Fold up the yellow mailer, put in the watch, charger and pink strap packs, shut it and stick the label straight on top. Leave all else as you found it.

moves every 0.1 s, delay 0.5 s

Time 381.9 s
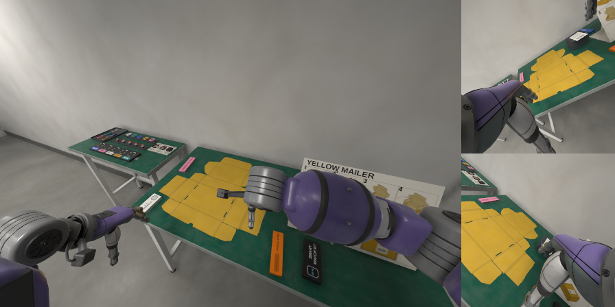C535 R518601325500600500522500597096t515488623i521606624m504606625r487607622e584562277 L430610307500600500478500403096t515512623i521394624m504394625r487393622e405596221 E513534

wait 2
B500503499
B501505497
B501508495
B501511493
B501514492
B502516491
B502519490
B503521488
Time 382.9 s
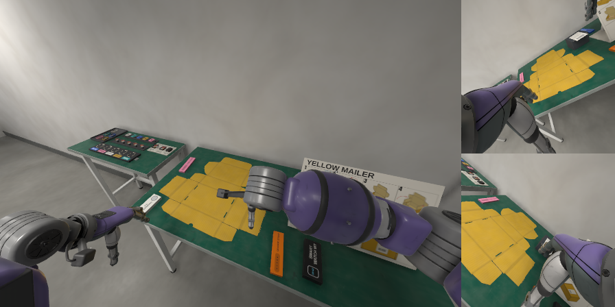C535 R518601325500600500522500597096t515488623i521606624m504606625r487607622e584562277 L430610307500600500478500403096t515512623i521394624m504394625r487393622e405596221 E513534

B503523487
B503525485
B503528484
B504530483
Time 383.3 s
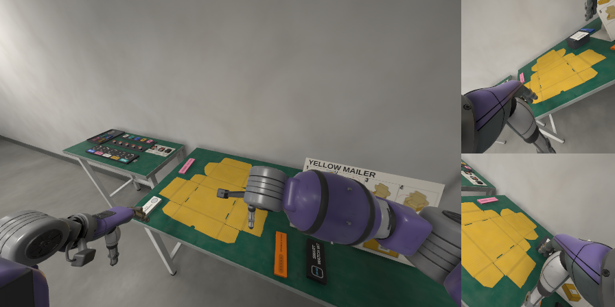C535 R518601325500600500522500597096t515488623i521606624m504606625r487607622e584562277 L430610307500600500478500403096t515512623i521394624m504394625r487393622e405596221 E513534

B504531482
B504533481
B504535480
B504537479
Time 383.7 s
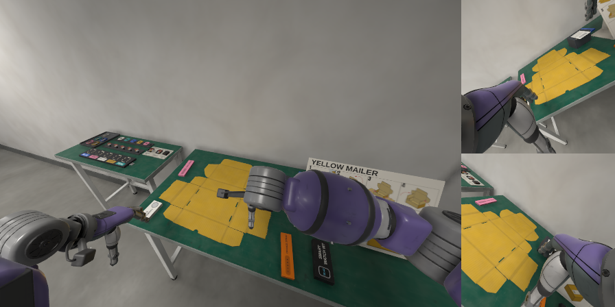C535 R518601325500600500522500597096t515488623i521606624m504606625r487607622e584562277 L430610307500600500478500403096t515512623i521394624m504394625r487393622e405596221 E513534

B505537479
B505539478
B505539477
B505541476
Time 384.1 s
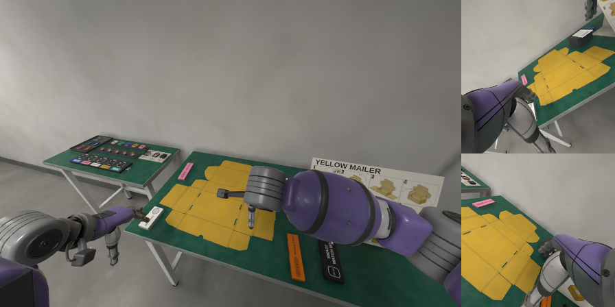C535 R518601325500600500522500597096t515488623i521606624m504606625r487607622e585562277 L430610307500600500478500403096t515512623i521394624m504394625r487393622e407596220 E513534

B506542476
B506542477
B505542476
B505542476
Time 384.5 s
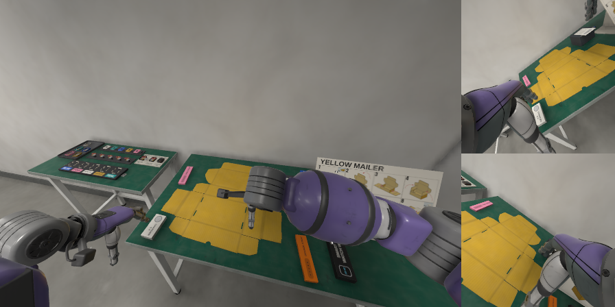C535 R518601325500600500522500597096t515488623i521606624m504606625r487607622e584562277 L430610307500600500478500403096t515512623i521394624m504394625r487393622e405596221 E513534

B505542476
B506542475
B505541476
B505541476
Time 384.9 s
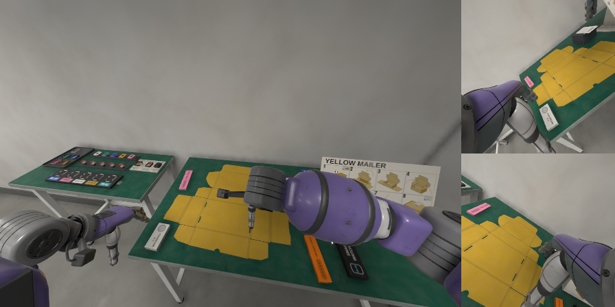C535 R518601325500600500522500597096t515488623i521606624m504606625r487607622e586562277 L430610307500600500478500403096t515512623i521394624m504394625r487393622e407596219 E513534

B505541477
B505539478
B505539478
B505537479
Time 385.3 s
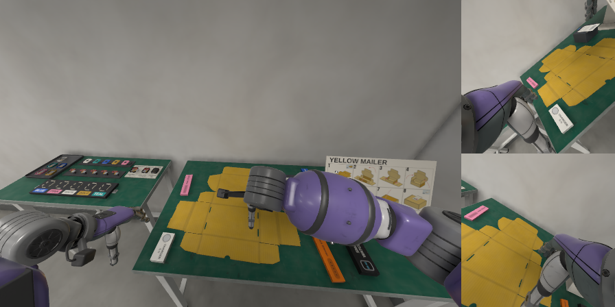C535 R518601325500600500522500597096t515488623i521606624m504606625r487607622e585562277 L430610307500600500478500403096t515512623i521394624m504394625r487393622e407596219 E513534

B505535480
B504534481
B504532481
B504530482
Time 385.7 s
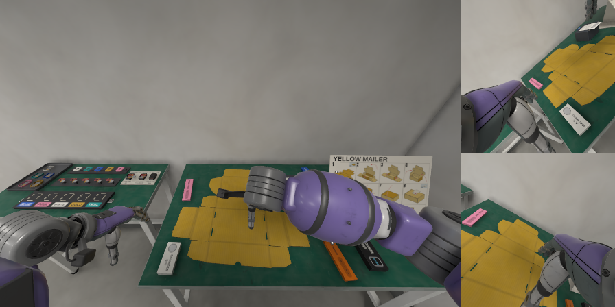C535 R518601325500600500522500597096t515488623i521606624m504606625r487607622e584562277 L430610307500600500478500403096t515512623i521394624m504394625r487393622e405596221 E513534

B503528484
B503526486
B503524487
B503521488
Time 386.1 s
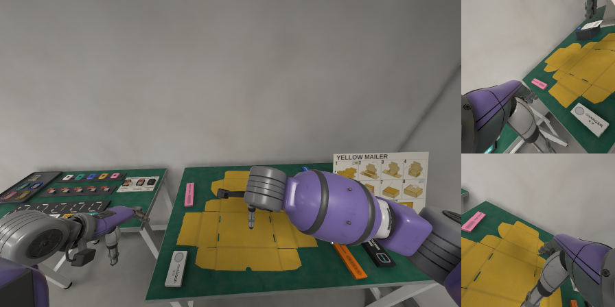C535 R518601325500600500522500597096t515488623i521606624m504606625r487607622e585562277 L430610307500600500478500403096t515512623i521394624m504394625r487393622e407596220 E513534

B502519489
B502516490
B501514492
B501512493
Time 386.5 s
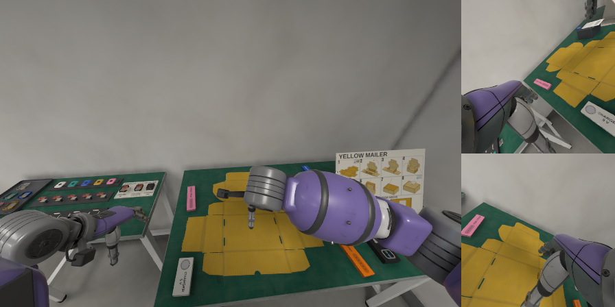C535 R518601325500600500522500597096t515488623i521606624m504606625r487607622e585562277 L430610307500600500478500403096t515512623i521394624m504394625r487393622e406596220 E513534

B501509495
B501506497
hold
hold
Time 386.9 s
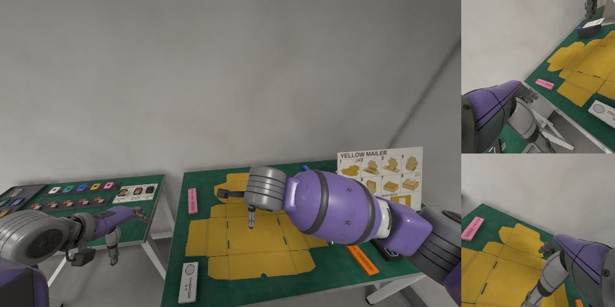C535 R518601325500600500522500597096t515488623i521606624m504606625r487607622e584562277 L430610307500600500478500403096t515512623i521394624m504394625r487393622e406596220 E513534

hold
R500504500e498514498 L500504499e496499499
R499514499499500500500e492543494 L499513499499500500500e490499497
R499525498498500500500e486567492 L499522499498500500500e483499496
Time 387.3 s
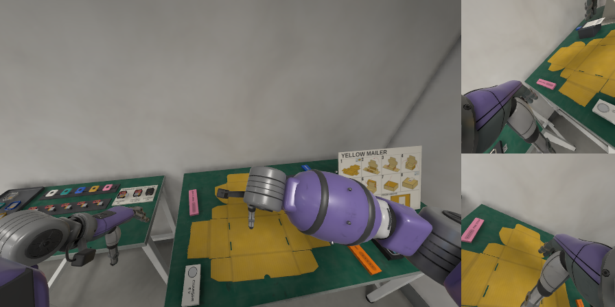C535 R518601325500600500522500597096t515488623i521606624m504606625r487607622e584562277 L430610307500600500478500403096t515512623i521394624m504394625r487393622e405596221 E513534

R500526499e482572491 L499530498497500501500e482501496
R500524500e479569490 L499537496496500501500e488508496
R500516501502500500500e476560492 L499534495496500501500e496514498
R500509501e474550493 L499524496496500500500e498515500
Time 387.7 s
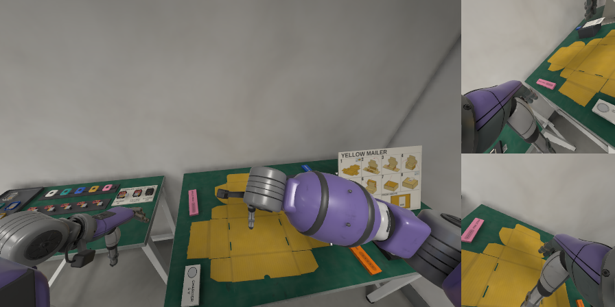C535 R517603323500600499522502597096t515488623i521606624m504606625r487607622e582567274 L429611305500600499478499403096t515512623i521394624m504394625r487393622e403593218 E513534

R500501501e477532493
R500497501501500499500e487512495 L500500500500500500500
hold
hold
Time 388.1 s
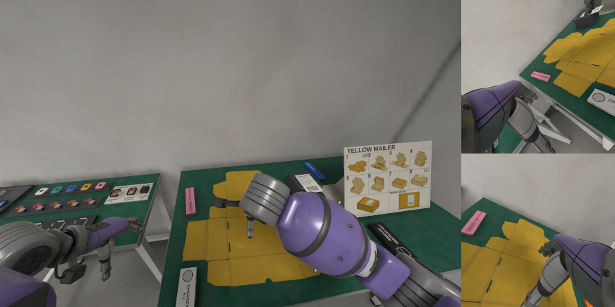C535 R516602318499600499522502597096t515488623i521606624m504606625r487607622e573585266 L428614298498600494478493403096t515512623i521394624m504394625r487393622e397586212 E513534

hold
E496506
E482527
E463556
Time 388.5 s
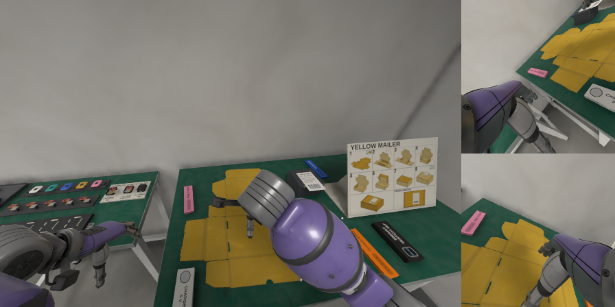C535 R516599317500600500522500597096t515488623i521606624m504606625r487607622e566591263 L427614297498600492478492403096t515512623i521394624m504394625r487393622e396586211 E513534

E446582
E440590
E450575
hold
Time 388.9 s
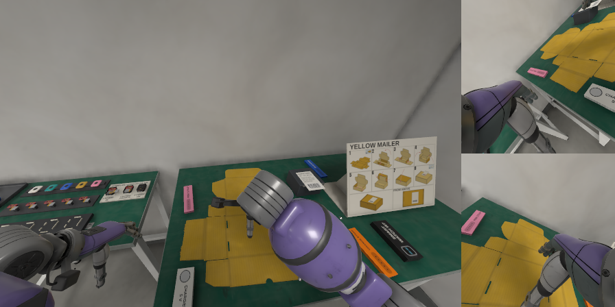C536 R514598318500600500521500598096t515488623i521606624m504606625r487607622e566590264 L426613296499600492479492402096t515512623i521394624m504394625r487393622e397585209 E512536

hold
hold
hold
hold
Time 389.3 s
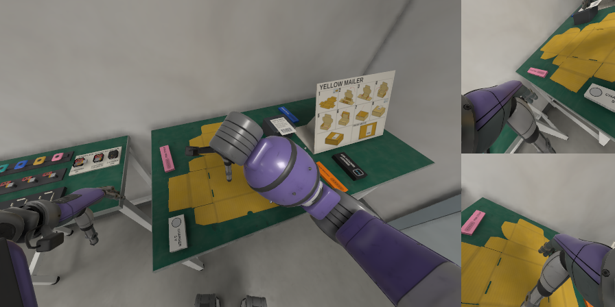C555 R494592323500600500498500600096t515488623i521606624m504606625r487607622e556583282 L413606281500600492501492400096t515512623i521394624m504394625r487393622e404578191 E499555

hold
hold
Lt504498501i500498499
Lt531479502i501490496m500493499r500498499
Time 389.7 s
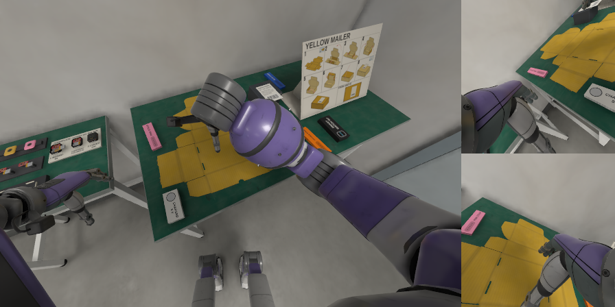C560 R489590324500600500493500600096t515488623i521606624m504606625r487607622e554582286 L410605278501600492507492401096t515512623i521394624m504394625r487393622e406577187 E496559

Lt555449491i503474485m500482496r499488496
Lt554422471i505467477m500468489r497480491
Lt520412454i505472477m500463480r496468480
Lt490432460i503482483m500476485r496476482
Lt480462477i501492491m501489491
Lt485484490m501494494r499494493
Lt491494497i500499499
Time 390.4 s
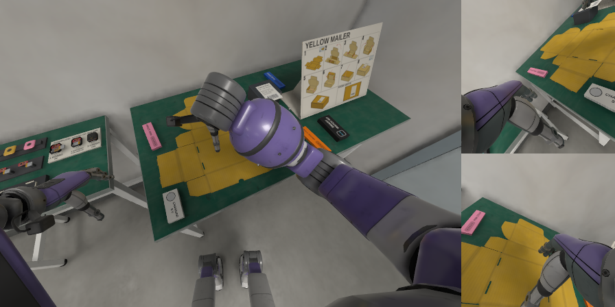C560 R489590324500600500493500600096t515488623i521606624m504606625r487607622e554582286 L410605278501600492507492401078t570467616i524373613m504375621r486382618e406577187 E496559

Rm500499500 Li500499499m500497497r500498498
Ri498500500m500488501r500494501
Ri496500500m500457488r500467498 Li500499498
Ri495500500m502442464r502438474
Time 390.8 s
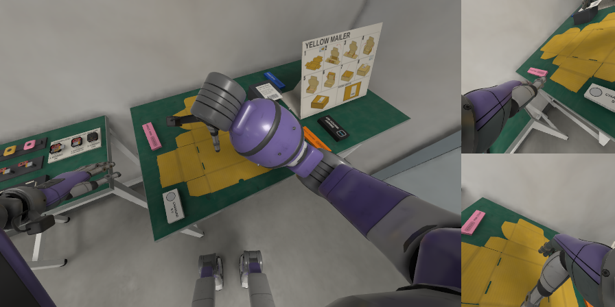C560 R489590324500600500493500600096t515488623i521606624m504606625r487607622e554582286 L410605278501600492507492401031t562400576i526358600m504351606r483358600e406577187 E496559

Rm502456455r502445453
Ri498500500m502480465r504470450 Li500499499
Rr501493472 Li500499499
Rm500498493
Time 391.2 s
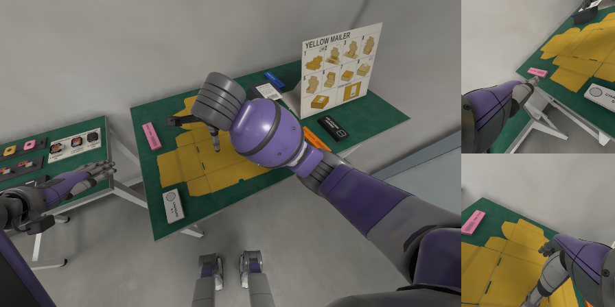C560 R489590324500600500493500600096t515488623i520606624m504599626r487603622e554582286 L410605278501600492507492401029t556396574i526358599m505347602r482355597e406577187 E496559

Rm500500496r500500495 Li500499498
R505505498501500500500t500505501i500495501m500500497 L502502503499503498500i501498497
R514514492502500501500t500510501i500490501 L507505511495509495500
R525524487503499501500t500512501i500489501 L516508521492516490500
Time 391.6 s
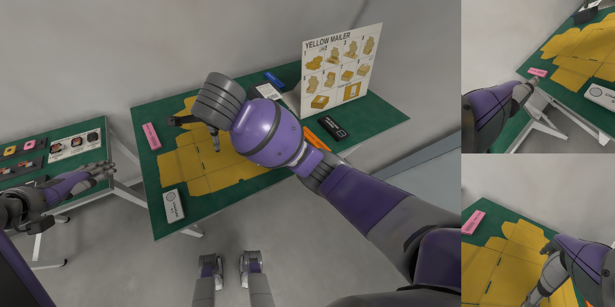C560 R489590324500600500493500600072t515488623i516605624m506544580r490540573e554582286 L410605278501600492507492401028t556396574i526359601m505347602r482355597e406577187 E496559

R534533482504499501500t500511500i500487496 L525512530489523487500i500499499
R538539479505498501500t500511494i500487488 L534513533489526487500
R538543477505497501500t500512487i501486483e559504457 L543511534492525492500e483501564
R535545477504496500500t500511484i500491487e555497458 L552509532496522497500e499512561
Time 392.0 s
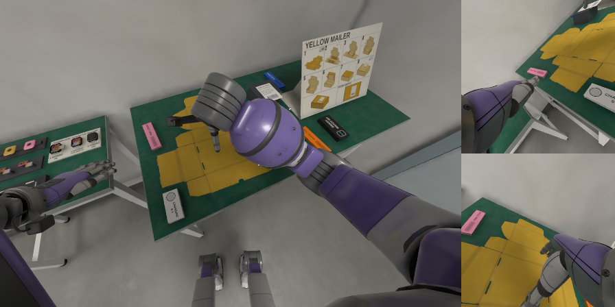C560 R491592323500600501493499600067t515491624i516602625m506544575r490540566e557584284 L411606279502600491504491401029t556396574i527358598m505347602r482355597e403576190 E496559

R529545479503494500500t500504491i500497494e546492461 L557507528500518502500e513519556
R522541482503494500500t500503495i499501500e536491467 L560507525503517505500e522522552
R515532487502495500500t500506497i500496498m500500499r500500499 L561506522505516507500e530523549
R509520492501496500500t500501498i500499499m501500500r500500501 L561506521505516506500
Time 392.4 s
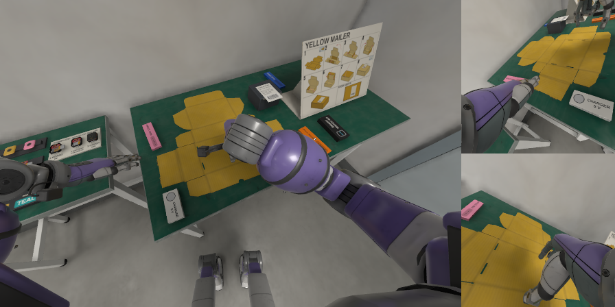C560 R506608314498600508490492599038t515509619i516581614m506543575r490540566e579588268 L426611292512595471465477409030t556396574i527356597m505347602r482355597e391574214 E496559

R504510496500498500500t500503499i500498499r500500501 L562507520505519505500
Rt501499499i500502500 L560509519505521504500
L557509518506520504500
Rt500499499i500501500m499500500 L549508515505516503500
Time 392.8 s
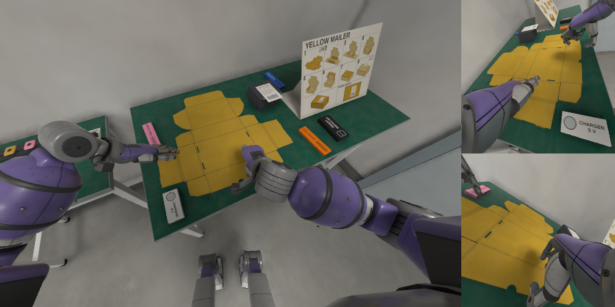C560 R516624307498599512483488598029t516516608i516577608m506543574r490540566e594585254 L449614302498596471445475420030t556396574i527356597m505347602r482355597e399583237 E496559

L537506511504511502500
L522504507503506501500
L509501503502503500500
hold
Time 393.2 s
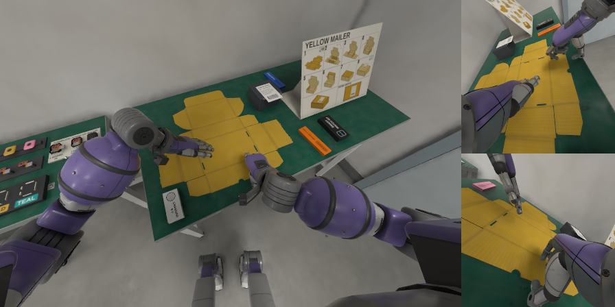C560 R517627306498599512481488597027t516517607i516576607m507543574r490540567e596584253 L470617309486597478429475434030t556396574i527356597m505347602r482355597e414588254 E496559

L500500500500500500500
hold
hold
R501509501 L500512500
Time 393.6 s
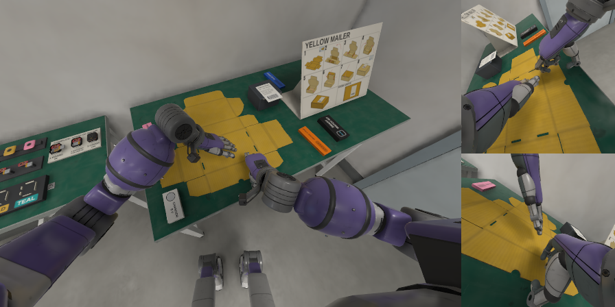C560 R517627306498599512481488597028t516517607i516577607m506543574r490540567e595584253 L483619314480597486421476444030t556396574i527356597m505347602r482355597e422589261 E496559

R501519503 L500524500
R500522503 L500530499
R499518503 L499527500500499500500
R499510502 L498525499
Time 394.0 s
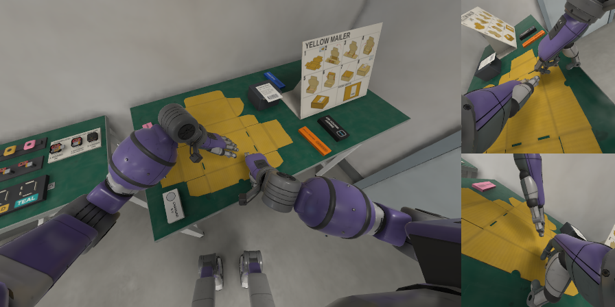C560 R517627306498599512481488597028t516517607i516577607m506543574r490540567e596584253 L483619314480597486421475444030t556396574i527356597m505347602r482355597e422589261 E496559

L497523499
Rt501500500 L497524498
L498522499
R500505505t503499500 L499519499m497504505
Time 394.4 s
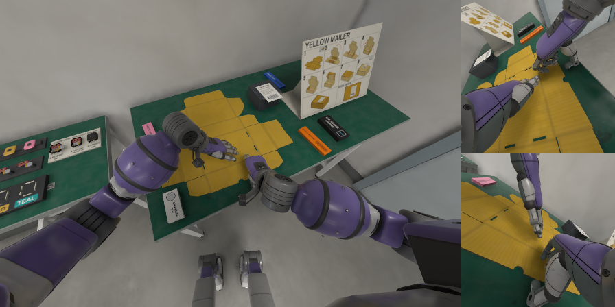C560 R517634307498599512481488597028t516517607i516577607m506543574r490540567e595586251 L484628314480597486421475444030t556396574i527356597m505347602r482355597e423591257 E496559

R501501502500500500500t503499501 L501501502499500501500
Lm497506507
Rt503499500 Li500502502m498507508r500501502
Li500501501m498506507r500500501
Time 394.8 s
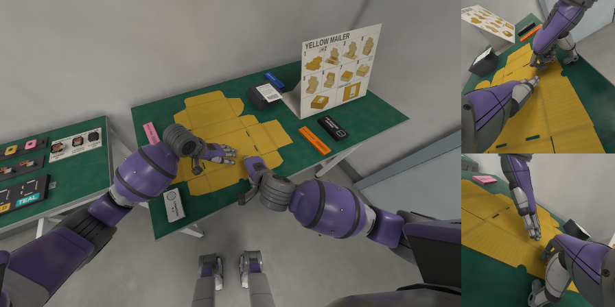C560 R517634308498599512481488597027t514518606i516577607m506543574r490540567e595586253 L483634315485599491420483443033t556396574i527355595m506341595r483354596e421592253 E496559

R500502501
R500501501 L499501500m499506507
R500497500 L499495500495500504500m499506508r500499498
R500493498t501500500 L500488500493499506500m499507508
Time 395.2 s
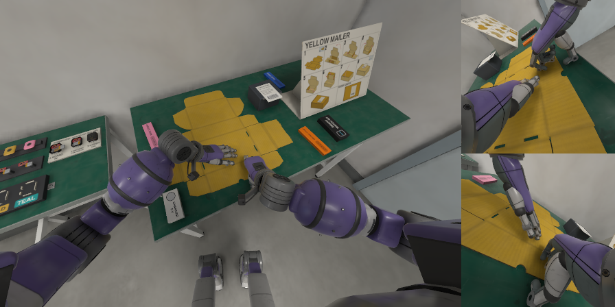C560 R517634307498599511481489597028t516517607i516577607m506543574r490540567e594586252 L483634314488599494419487442031t556396574i527356596m504344598r482355597e420592251 E496559

R501493498501500500500t499500500 L501484500493499507500m500508509
L502484500494500507500m500506506r500499498
L501489500
Rt499500500 Lm501496496
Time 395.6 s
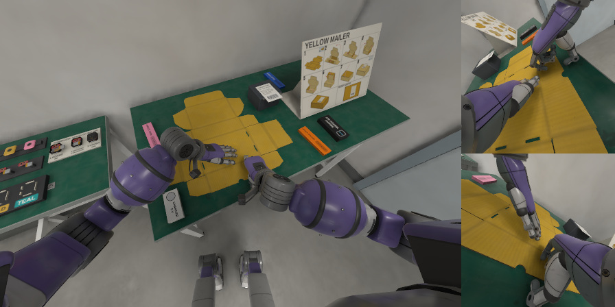C560 R517634307498599511481488597028t518517607i516577607m506543574r490540567e595586252 L483632315486599492419484443030t556396574i527357597m504345600r482355598e420592253 E496559

Lm501495494
Lm501495495
L501501500
R499505502 L500507499501500499500m500499499
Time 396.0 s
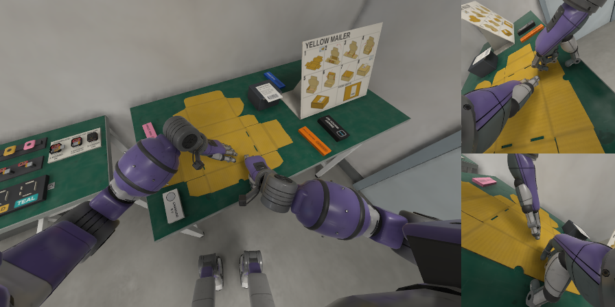C560 R517632307498599512481488597028t517517607i516577607m506543574r490540567e595585251 L483627314478596484421473444027t556396574i527357597m503352608r483357601e423590259 E496559

R499511503 L500515499502499498500
R499510502500499500500 L498520498
L498520498500500499500
L497519498
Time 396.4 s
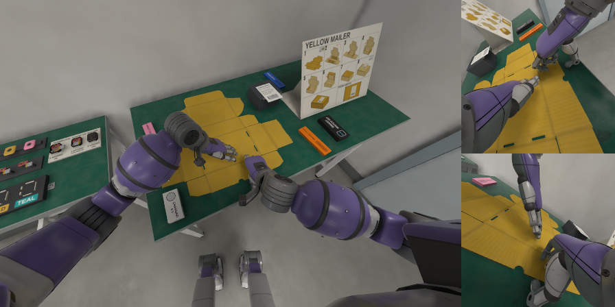C560 R517632307498599512481488597028t516517607i516577607m506543574r490540567e595585251 L483626314478596484422473444030t556396574i527357597m504347602r483358601e423590259 E496559

Rt501500500 L497518499
R500504504 L499516499m499503504
R499503507t502499500
R498503510 L500513498m499504505r498498497
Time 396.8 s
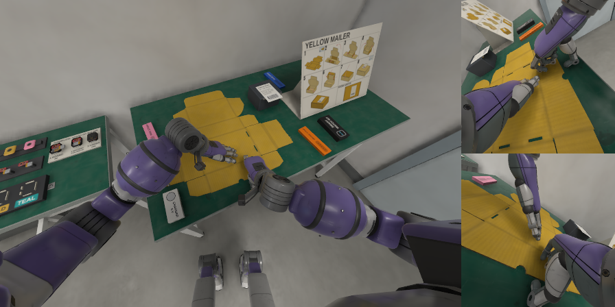C560 R517634308497599512480488597028t515517606i516577607m506543574r490540567e595586252 L483631314481597487421477443030t556396574i527357597m505345599r483358601e422592256 E496559

R497504512 L501512497m499505506
R497504511t502500500 L502511496m499505507
R498503510 L502511495r499499497
R498503510 Lm501507509r500499497
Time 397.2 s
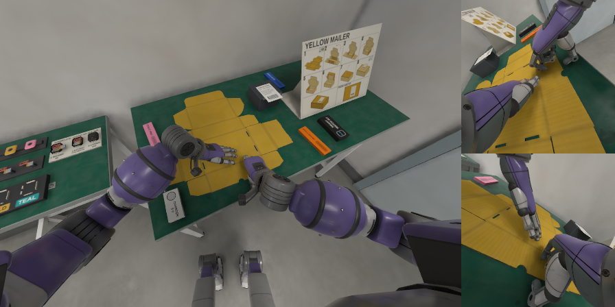C560 R517634308498599512480488597028t515517606i516577607m506543574r490540567e594586253 L483633315486599491420483442032t556396574i527357597m505343597r483356599e420592253 E496559

R498502510501501501500t503503499 Lm502510512r501498496
R498501510t503505499 Li502501501m503511513r502498495
R498500511 Lm504512513r503497494
R498499509t503506498 Lm505513514r502497493
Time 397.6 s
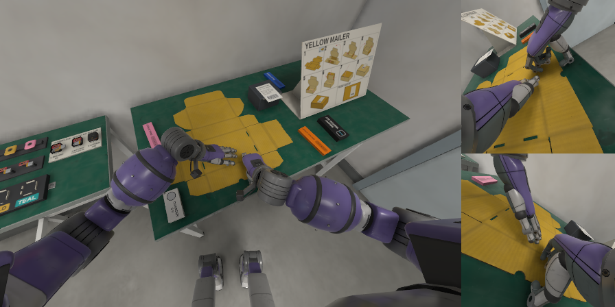C560 R515634311498599511479489597030t515515607i516577607m506543574r490540567e593586255 L483634314486599491421484442032t556396574i526356596m503342596r481355598e420593253 E496559

R498497508t503507498 Lm505513515r501501501
R498495508t503508497 Lm506512514r500500502
R498493509502501501500t503508496 Lm507513515r500501504
R497489508505501501500t502508496e500498503 Li502502502m507514516r500502504
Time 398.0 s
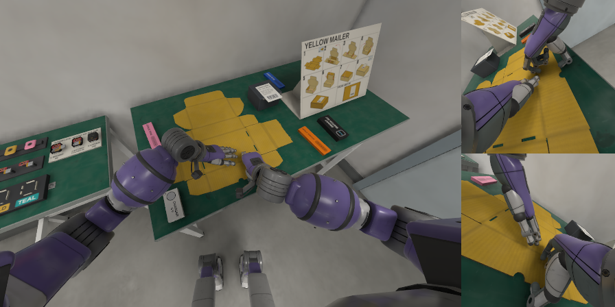C560 R515634312497599511479489597032t515513608i516577607m506543574r490540567e592586255 L483634314486599491421483441032t556396574i526356596m500342596r481353595e420593252 E496559

R497485508509501502500t502508495 Li502502503m511515517r500503504
R497481510509500502500 Lm512516518r499500500
R497481511508500502500t501507495 Li502503503m514517519
R495481515 Lm515518520r500501500
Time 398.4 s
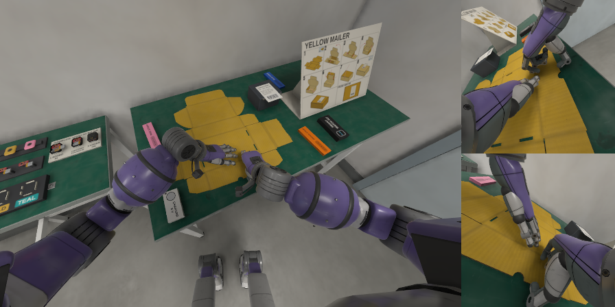C560 R515633313497599511480489597031t516514608i516577607m506543574r490540567e592586255 L483634314486599491421483441033t556396574i526355595m498341595r483352594e421593253 E496559

R495484516t500506496 L500510494m515521522r500501501
R498491509t500504497 L501499496m516520521r501502502
R503503497t500503498 L500486500i502503503m517521521
R507514486499501499500t499500499 L488482513i500501501m514521519
